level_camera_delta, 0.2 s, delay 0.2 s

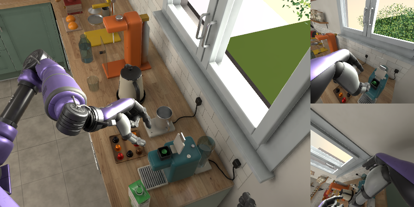R 272 855 255, -47 15 87, 88 21 44, 168, tips 26 -18 216, 37 182 218, 7 183 219, -22 184 213, -49 181 180. L 20 967 600, 61 78 -16, -25 0 -97, 39, tips 26 -37 218, 27 -127 219, 11 -76 129, -17 -71 116, -37 -69 104. Camera 1334, 5 79 61, 100 -7 0

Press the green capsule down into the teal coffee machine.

R500500500500500500500 L477489506500501502501t500500500i500501500m500499499r500500500l500501499
